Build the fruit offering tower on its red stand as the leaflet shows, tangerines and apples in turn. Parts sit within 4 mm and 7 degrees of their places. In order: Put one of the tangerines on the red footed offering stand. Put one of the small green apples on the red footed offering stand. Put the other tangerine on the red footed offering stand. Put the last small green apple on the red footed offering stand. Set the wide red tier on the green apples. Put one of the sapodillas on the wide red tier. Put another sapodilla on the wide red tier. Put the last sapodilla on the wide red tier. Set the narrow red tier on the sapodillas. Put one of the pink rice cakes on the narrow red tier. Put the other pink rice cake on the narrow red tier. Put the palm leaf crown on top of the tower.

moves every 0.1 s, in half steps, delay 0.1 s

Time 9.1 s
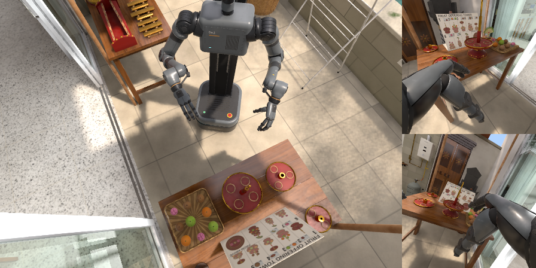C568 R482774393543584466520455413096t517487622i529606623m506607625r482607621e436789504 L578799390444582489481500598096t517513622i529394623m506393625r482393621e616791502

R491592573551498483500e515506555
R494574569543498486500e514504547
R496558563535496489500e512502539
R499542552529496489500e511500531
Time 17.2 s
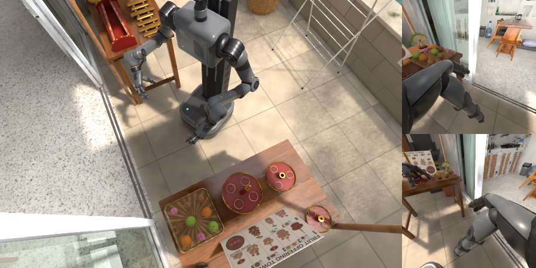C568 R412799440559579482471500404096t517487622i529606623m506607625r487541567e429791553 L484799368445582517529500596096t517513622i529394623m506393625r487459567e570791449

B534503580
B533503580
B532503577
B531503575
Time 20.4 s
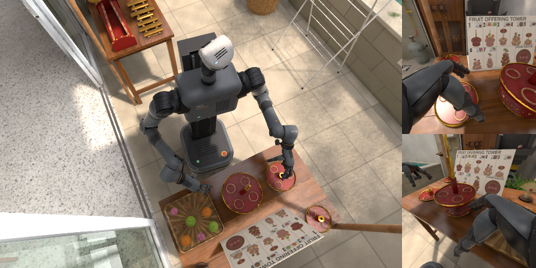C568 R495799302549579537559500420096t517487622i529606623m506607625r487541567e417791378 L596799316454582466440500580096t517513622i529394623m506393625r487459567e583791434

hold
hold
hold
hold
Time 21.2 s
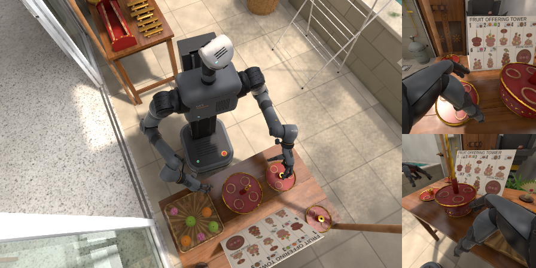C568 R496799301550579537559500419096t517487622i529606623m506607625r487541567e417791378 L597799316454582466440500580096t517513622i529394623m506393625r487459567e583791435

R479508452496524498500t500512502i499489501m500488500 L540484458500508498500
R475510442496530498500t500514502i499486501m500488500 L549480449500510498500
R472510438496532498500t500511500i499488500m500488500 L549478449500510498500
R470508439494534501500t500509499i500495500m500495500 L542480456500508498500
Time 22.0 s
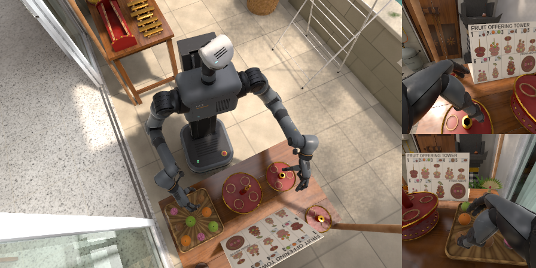C568 R484803275560580507518495402067t517504624i527588625m506589625r487541567e423794377 L612793300451582471449500586096t517513622i529394623m506393625r487459567e599787416

R474510438494532501500t500504500i500498500m500498500
R474510438494532501500t500499500i500501500
R474508436494534503500
R474510436494534503500
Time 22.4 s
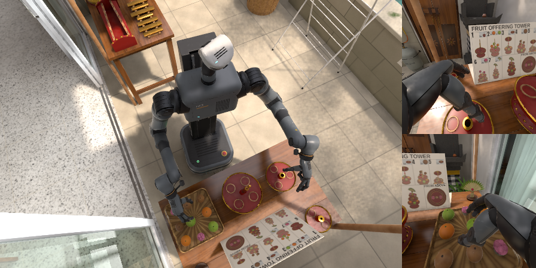C568 R478805261559580489493491401062t517508624i527586625m506587625r487540567e430796374 L612793300451583471449500586096t517513622i529394623m506393625r487459567e600787415

R474512438494534503500
R474512438496534502500e525504472
R476512436496534502500e515498466 L500500500500502500500
R476514438494534505500e515496464
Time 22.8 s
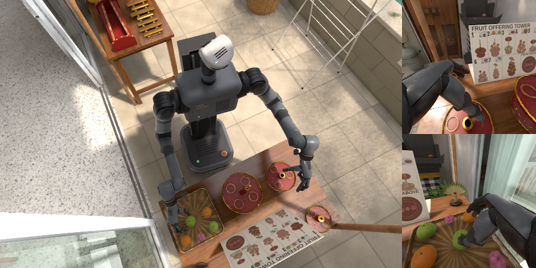C568 R472808246553580472469488406063t517507624i527587625m506587625r487540567e437798369 L612793300451582471449500586096t517513622i529394623m506393625r487459567e600787415

R479516444494532505500e517498466
R481516450496528502500e511496465
R488512461498520502500e510496473
R492506477498514502500
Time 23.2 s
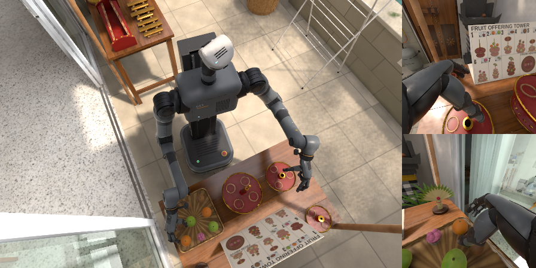C568 R467811233544580459449484415063t517507624i527587625m506587625r487540567e440797361 L612793300451583472450500587096t517513622i529394623m506393625r487459567e600787415

R495504488498508500500
R497502494 L500500500
hold
hold
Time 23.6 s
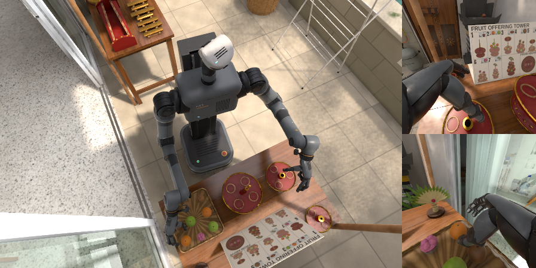C568 R466812231541580456445483418063t517507624i527587625m506587625r487540567e442797358 L612793300451583472450500587096t517513622i529394623m506393625r487459567e600787415

hold
R511518489500502502500e497496490
R520538478e494494480
R520544476e502494480
R516542480t500503500i500497500m500497500
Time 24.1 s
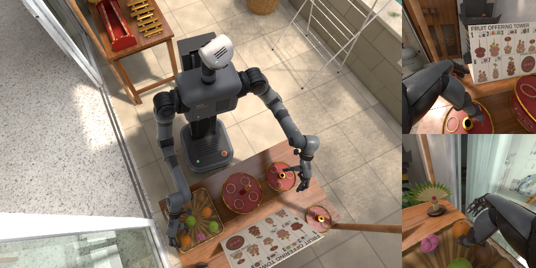C568 R469819227540581456445483418063t517507624i527587625m506587625r487540567e442796355 L612793300451583472450500587096t517513622i529394623m506393625r487459567e600787415

R513536487t500508500i499492500m500492500
R509530491t500501500i500497500m500496500
R504518496t500505500i500498500m500498500r500501499
Rt500509499i500497499m500497499r500500497
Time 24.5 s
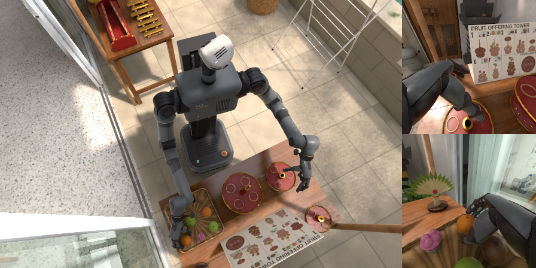C568 R471825225540581456445483418054t517511624i527582625m506582625r487540567e444796353 L612793300451583472450500587096t517513622i529394623m506393625r487459567e600787415

Rt500513499i500494500m500495499
Rt500511499i500494500m500494499r500500497
Rt501510499i500494500m500493499r500500497
Rt501510499i500493499m500492499r500500497
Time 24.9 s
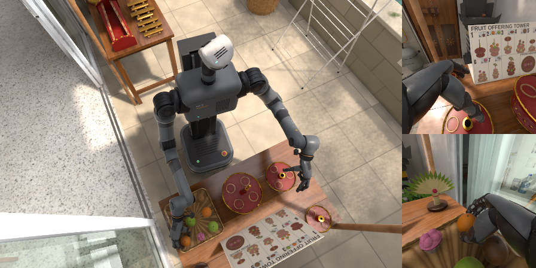C568 R471825225540580456445483418047t517516623i527580625m506580624r487540563e445796353 L612793300451583472450500587096t517513622i529394623m506393625r487459567e600787415

R502496502t501511499r500500497
R504474504500498500500r500500497
R513450509500496500500m500494499
R535440527500490500500t502512498r500501498
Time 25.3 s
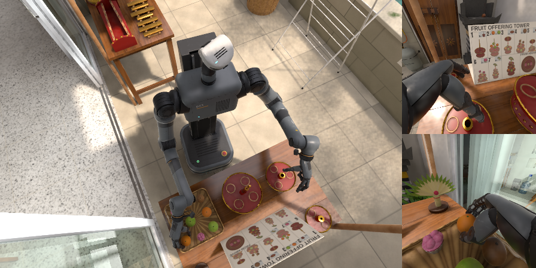C568 R472821225540580456446483418046t516516624i526578624m506579624r487540560e444796353 L612793300451583472450500587096t517513622i529394623m506393625r487459567e600787415

R559440547500482500500
R571448556500478500500e486504519
R577454555500476500500r500501499
R581462553500476500500
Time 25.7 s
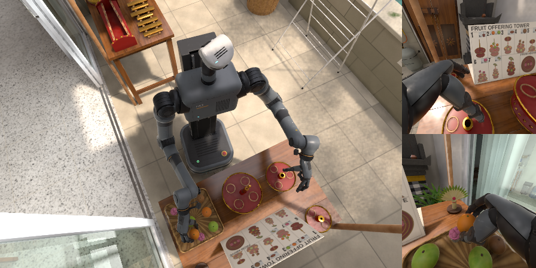C568 R485809235546580462457483411046t517516623i526578624m506579624r487541558e442796357 L612793300451583472450500587096t517513622i529394623m506393625r487459567e600787415

R585466552502476500500
R585468554502476500500t501512499r500501499
R585468554500476498500
R585470554500476498500e506500497
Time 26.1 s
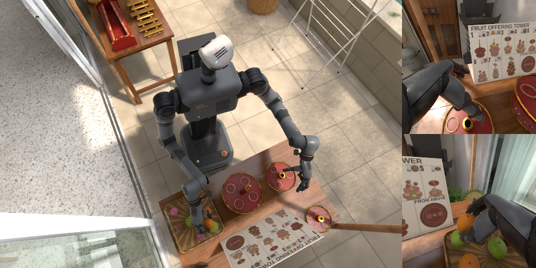C568 R507801249553580472476483405046t517516624i526578624m506579624r486542557e445797359 L612793300451583472450500587096t517513622i529394623m506393625r487459567e600787415

R585472554500476500500
R585474552500476500500e504496484
R585476552500476500500e500494476
R581484553502478500500e500494476
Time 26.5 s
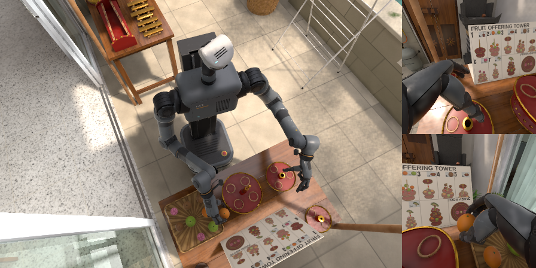C568 R524796260556580481491483402046t517516624i526578624m506579624r486543557e445797358 L612793300451583472450500587096t517513622i529394623m506393625r487459567e600787415

R575490549502480500500e510496483
R555494535500484500500e513498491
R534496521500490498500e510500495
R517500512500494498500
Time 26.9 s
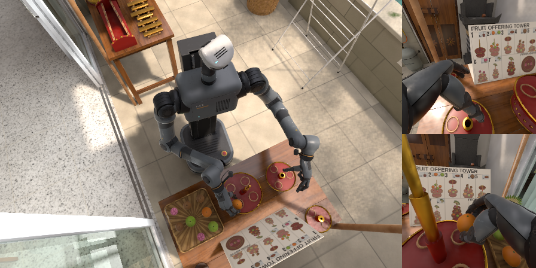C568 R538794269558581488504483402046t517516624i526578624m506579624r486543557e447796354 L613793300451583472450500587096t517513622i529394623m506393625r487459567e600787415

R509500507
R504498502
hold
hold
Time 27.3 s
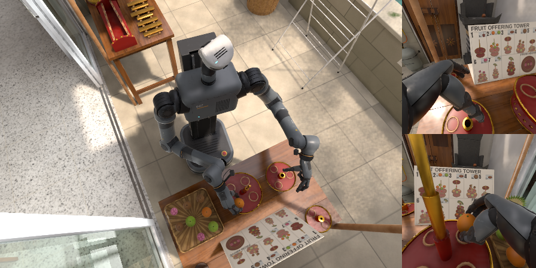C568 R540794270559580490506483402046t517516624i526578624m506579624r486543557e448796354 L612793300451583472450500587096t517513622i529394623m506393625r487459567e600787415

hold
hold
R506518501
R510536503500498500500
R508538503
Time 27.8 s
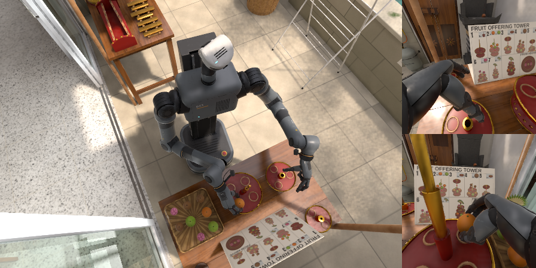C568 R541796270559580490506483402046t517516624i526578624m506579624r486543557e448796354 L612793300451583472450500587096t517513622i529394623m506393625r487459567e600787415

R502530502t500509499i500496500m500495499
R500518500t500503500i500499500m500498500
Rt500499500i500501500m500501500
Rt500499500i500501500m500501500
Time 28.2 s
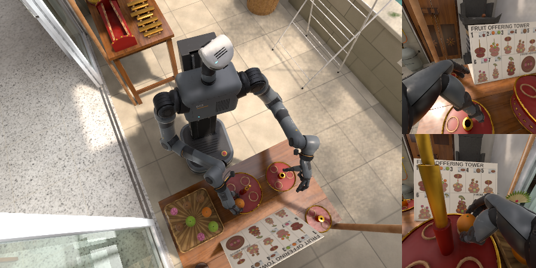C568 R542802270559580490507483402047t517515624i526579625m506579625r486543557e448797356 L612793300451583472450500587096t517513622i529394623m506393625r487459567e600787415

Rt500498500i500502500m500502500
Rt500498500i500502500m500502500
Rt500494500i501506500m500506500r500499502
Rt500492500i501506500m500507500r500499505
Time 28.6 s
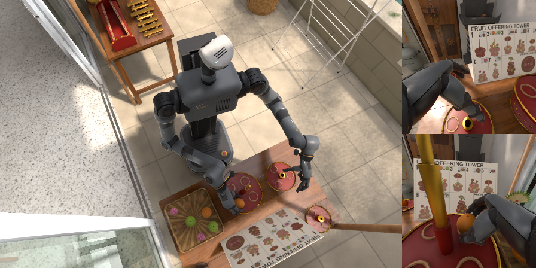C568 R542802270559580490507483402052t517513624i527581625m506582625r486543557e448797356 L612793300451583472450500587096t517513622i529394623m506393625r487459567e600787415

Rt500494500m500505500r500499505
Rr500499506
R498496502r500499505
R492480503r500499504
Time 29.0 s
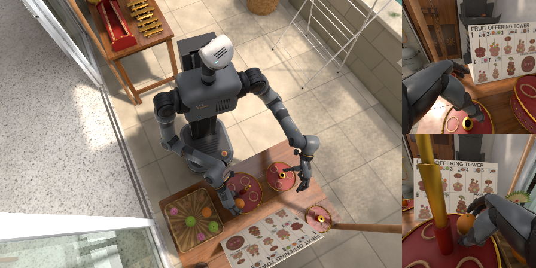C568 R542802271559580490507483402064t517506624i527587625m506588625r487541563e448797356 L612793300451583472450500587096t517513622i529394623m506393625r487459567e600787415

R480464500
R461466488502502502500r500500501
R443478473506504503500r500500501
R434498460509506505500
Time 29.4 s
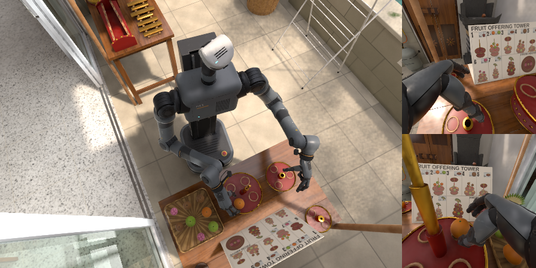C568 R536796269558581490506484401064t517506624i527587625m506588625r487540566e446796355 L612793300451582472450500587096t517513622i529394623m506393625r487459567e600787415

R431516450509506507500e466486479
R431528446509506507500
R433534444509508505500
R434536444509510505500
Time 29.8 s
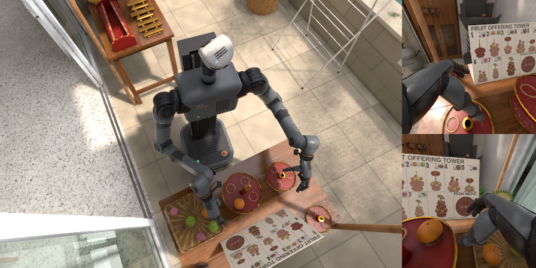C568 R520800258554584493501491400064t517506624i527587625m506588625r487540567e439794351 L612793300451583472450500587096t517513622i529394623m506393625r487459567e600787415

R437538446509510505500
R443538451509508505500
R450534456506506503500
R463524467504506504500
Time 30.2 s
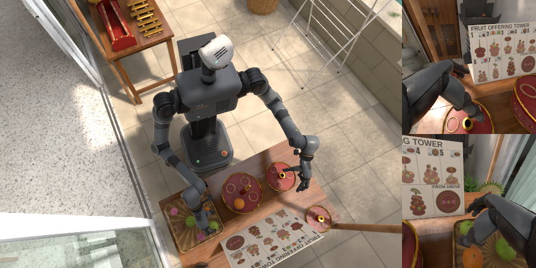C568 R507808247551586496495498400064t517506624i527587625m506588625r487540567e436791347 L612793300451583472450500587096t517513622i529394623m506393625r487459567e600787415

R476514482504504502500
R487506491
R493502495500502502500
hold
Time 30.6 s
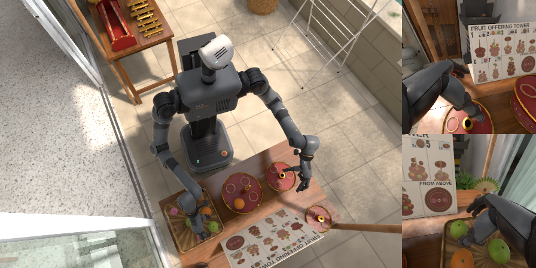C568 R502811243550587497493500400064t517506624i527587625m506588625r487540567e435790345 L612793300451583472450500587096t517513622i529394623m506393625r487459567e600787415

R500502500
hold
hold
hold
R512520499
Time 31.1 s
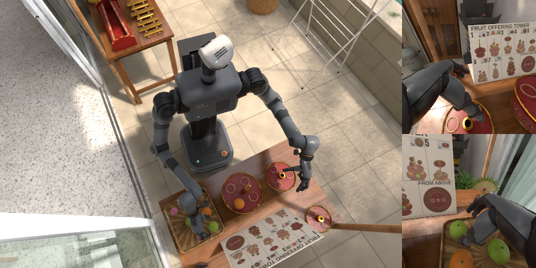C568 R502811243549587497492500400064t517506624i527587625m506588625r487540567e435790345 L612793300451583472450500587096t517513622i529394623m506393625r487459567e600787415

R524540498
R526546498
R522544500t500502500i500497500m500497500
R516538501t500507500i499494500m500492500
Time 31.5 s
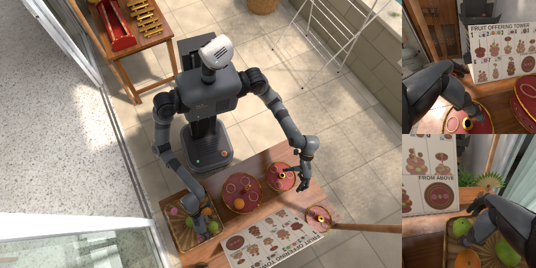C568 R506818242549587497492501400064t517506624i527587625m506588625r487540567e438791345 L612793300451583472450500587096t517513622i529394623m506393625r487459567e600787415

R510530499500500498500t500511500m500489500
R506518499i499495500m500495500
Rt500503500i500495500m500496500
Ri500499500m500498500
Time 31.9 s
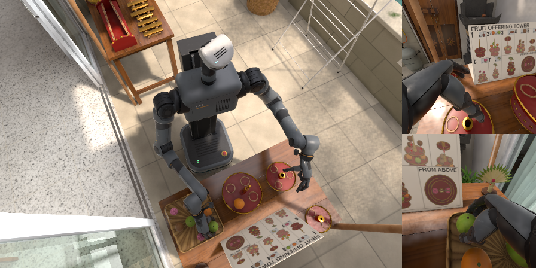C568 R508825242550587497493501400049t517514624i527581625m506579625r487540567e441792346 L612793300451583472450500587096t517513622i529394623m506393625r487459567e600787415

Rt500505499i500498500m500496499r500500498
Rt501510499i500496500m500495499r500500497
Rt501510499m500494499
R500496502t501512499i500493500m500492499r500500497
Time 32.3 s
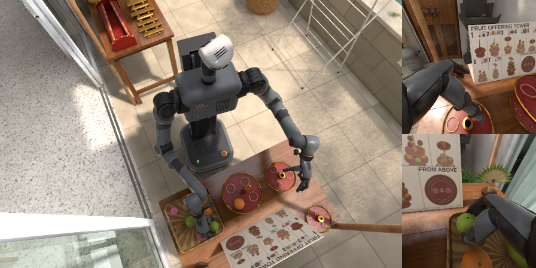C568 R508825242550587497493500400048t517515624i527579625m506578625r487540565e441792346 L612793300451583472450500587096t517513622i529394623m506393625r487459567e600787415

R500476504r500500497
R503450512500502500500r500500497e490498497
R513434535500504500500r500500497
R522428560500504500500
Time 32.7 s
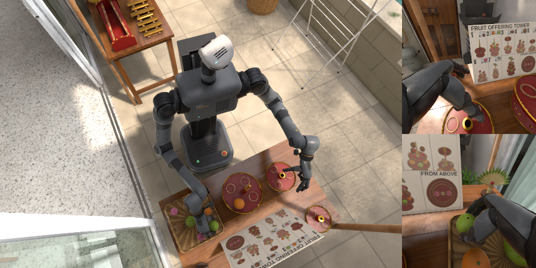C568 R509820243550587496492501400046t517514624i526578625m506577625r487540561e439792346 L612793300451583472450500587096t517513622i529394623m506393625r487459567e600787415

R527428574500506500500t500511499i500496499m500494499r500501497
R529432578500506500500t500510499
R532438579500506500500t500509499m500495499r500501498
R536444581500506500500r500501499
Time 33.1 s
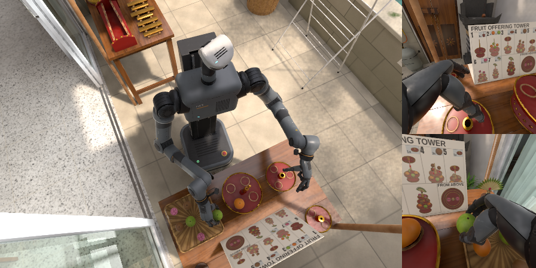C568 R514804258550587494487500401047t516514624i526578625m506577625r487541558e440795352 L612793300451583472450500587096t517513622i529394623m506393625r487459567e600787415

R540456585502506500500t501511499r500501499
R544468588502506500500e521508526
R548480586500504500500m500494499r500501499e514506523
R546490580500504500500e500502504
